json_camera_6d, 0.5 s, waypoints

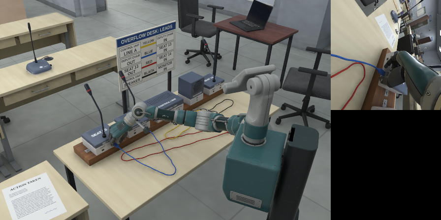R -246 166 1666, -25 63 74, -79 30 -53, 17, tips 15 24 124, 15 69 125, 6 43 73, -10 40 68, -22 39 59. Base. Camera 1128, 0 -84 -55
{"arm": {"position": [-0.246, 0.166, 1.666], "rotation": [0.558, 0.716, -0.419, -0.790, 0.305, -0.532], "gripper": 0.017, "thumb": [0.015, 0.024, 0.124], "index": [0.015, 0.069, 0.125], "middle": [0.006, 0.043, 0.073], "ring": [-0.010, 0.040, 0.068], "little": [-0.022, 0.039, 0.059]}, "base": [0.000, 0.000, 0.000]}

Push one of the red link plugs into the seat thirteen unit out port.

{"arm": {"position": [-0.168, 0.135, 1.621], "rotation": [0.383, 0.738, -0.556, -0.906, 0.181, -0.383], "gripper": 0.017, "thumb": [0.015, 0.023, 0.124], "index": [0.015, 0.069, 0.126], "middle": [0.006, 0.043, 0.074], "ring": [-0.010, 0.040, 0.067], "little": [-0.021, 0.040, 0.059]}, "base": [0.000, 0.000, 0.000]}
